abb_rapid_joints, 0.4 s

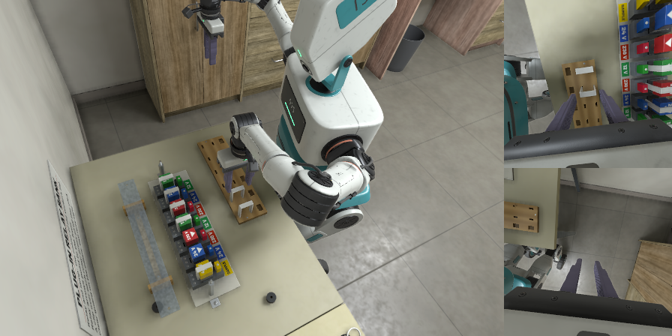R joints 150 79 -122 115 -69 110 22, 334 -390 192, 0 0 -100, 25 -97 0, 31. L joints 130 33 -116 128 -64 70 7, 317 117 94, 0 0 -100, 97 26 0, 58. Torso joints 217. Base. Camera 478 678 952, -20 -57 -80, -97 21 10
T_ROB_R: MoveAbsJ [150.0,78.6,-122.4,114.6,-68.6,109.6,21.9], vmax, fine, tool0;
T_ROB_R: g_MoveTo 30.7;
T_ROB_L: MoveAbsJ [130.2,33.4,-115.9,128.1,-63.8,69.9,7.3], vmax, fine, tool0;
T_ROB_L: g_MoveTo 57.7;
Set_torso [216.8];
Set_base [0.0,0.0,0.0];

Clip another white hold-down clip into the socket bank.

T_ROB_R: MoveAbsJ [150.1,78.7,-122.4,114.6,-68.6,109.7,21.9], vmax, fine, tool0;
T_ROB_L: MoveAbsJ [126.8,32.3,-118.7,129.3,-69.2,66.4,10.3], vmax, fine, tool0;
Set_base [0.1,0.0,0.0];
